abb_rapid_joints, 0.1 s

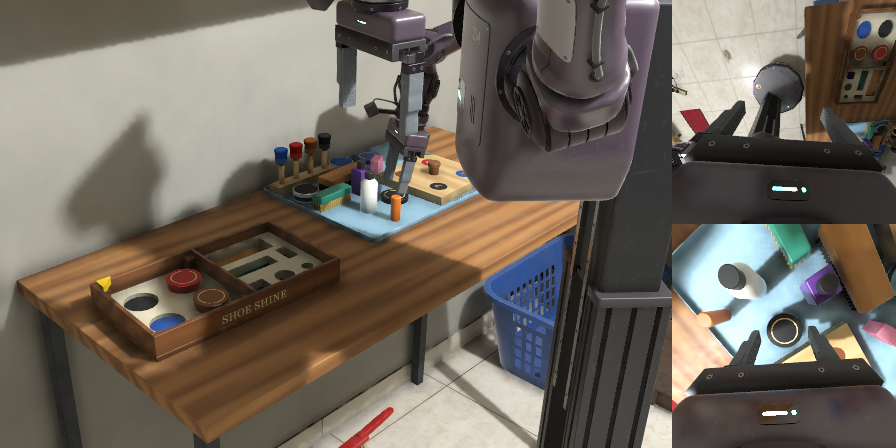R joints 88 135 -119 117 -52 -5 53, 161 -516 46, 19 5 -98, 24 -97 0, 68. L joints 162 43 -107 136 -75 60 -145, 271 130 418, 0 0 -100, 52 -85 0, 110. Torso joints 762. Base. Camera 366 1067 734, -5 -89 -44, -100 5 1
T_ROB_R: MoveAbsJ [87.5,135.3,-119.0,116.7,-52.0,-4.6,52.6], vmax, fine, tool0;
T_ROB_R: g_MoveTo 68.2;
T_ROB_L: MoveAbsJ [162.3,42.8,-106.7,135.6,-74.8,60.4,-145.1], vmax, fine, tool0;
T_ROB_L: g_MoveTo 110.0;
Set_torso [762.4];
Set_base [0.0,0.0,0.0];

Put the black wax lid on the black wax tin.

T_ROB_R: MoveAbsJ [87.8,134.8,-120.3,116.0,-51.0,-4.9,52.3], vmax, fine, tool0;
